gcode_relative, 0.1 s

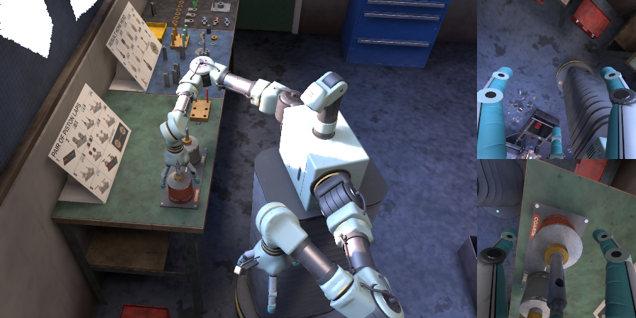R 456 -251 120, 0 1 -100, 84 -54 0, 131, tips 0 -77 149, 62 37 150, -62 36 150. L 305 368 385, 0 0 -100, 72 -70 0, 142, tips 0 82 147, 71 -41 147, -71 -41 147. Base. Camera 533 850 1390, -19 -65 -73, -97 25 2

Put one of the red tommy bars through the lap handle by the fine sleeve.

T1 G91 G1 X0.3 Y0.2 Z0.6 A0.0 B0.0 C0.0 S142.1
T1 M100 (thumb) 0.0 -1.0 -0.1
